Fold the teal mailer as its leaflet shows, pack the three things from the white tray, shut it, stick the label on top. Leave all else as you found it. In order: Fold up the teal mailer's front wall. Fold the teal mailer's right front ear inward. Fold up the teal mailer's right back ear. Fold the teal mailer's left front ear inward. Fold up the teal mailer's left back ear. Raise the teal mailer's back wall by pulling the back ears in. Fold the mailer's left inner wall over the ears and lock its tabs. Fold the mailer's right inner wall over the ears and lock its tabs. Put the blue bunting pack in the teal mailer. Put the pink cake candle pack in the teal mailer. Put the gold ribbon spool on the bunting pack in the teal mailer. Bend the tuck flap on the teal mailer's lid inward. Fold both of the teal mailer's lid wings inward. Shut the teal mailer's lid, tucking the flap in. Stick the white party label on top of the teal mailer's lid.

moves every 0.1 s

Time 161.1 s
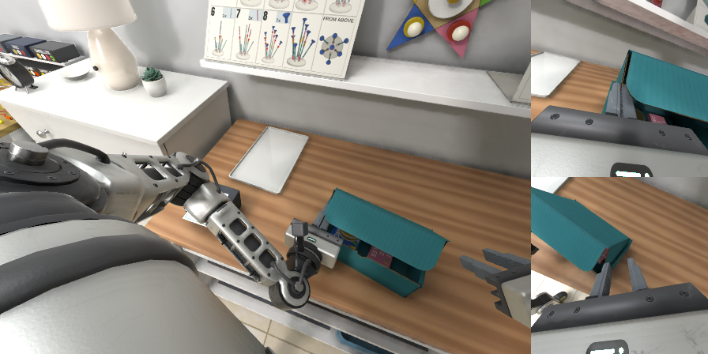C546 R589592293504574567594475522030e617519199 L538610332551503586586494449002e459579326 E540546

R489496511485489498500e494480529
R485498513485488498513e493486533
R483500514485488499500e491486535
R482500514485488499513e488488538
R482499514485488498500
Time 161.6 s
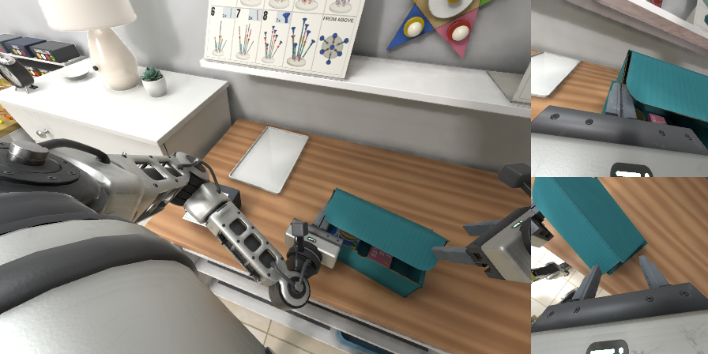C546 R582591300494590544586482548069e613511217 L538610332551503586586494449002e459579326 E540546

R483499514485488498515
R483500514485488498500
R482500514485488498500
R478503516486488498500
R474508520486488499500
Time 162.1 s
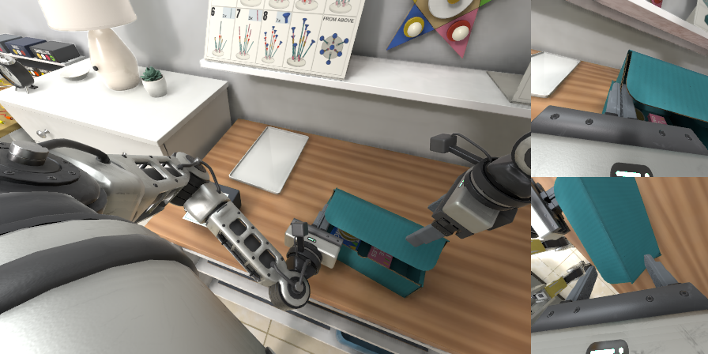C546 R572591308491598516572495570084e603512238 L538610332551503586586494449002e459579326 E540546

R472512523486488499500
R471513523486488498500e460517545
R475511519489491498500
R483507513493494499500
R491504507496497499500
